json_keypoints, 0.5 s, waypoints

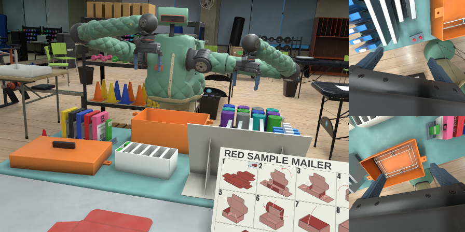R 727 139 400, 0 0 -100, 0 -100 0, 110. L 525 583 330, 0 -3 -100, -34 -94 3, 110. Camera 2077 763 586, -91 -32 -27, -34 94 5
{"right": {"points": [727.6, 139.5, 519.7, 727.3, 204.1, 399.5, 727.3, 74.1, 399.9]}, "left": {"points": [525.2, 586.0, 449.9, 502.8, 521.4, 331.8, 546.4, 643.8, 328.1]}}

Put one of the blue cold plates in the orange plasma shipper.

{"right": {"points": [727.1, 139.1, 520.0, 727.0, 203.9, 399.9, 727.0, 73.9, 400.1]}, "left": {"points": [563.4, 619.7, 437.9, 519.8, 570.7, 318.2, 606.6, 667.4, 317.6]}}
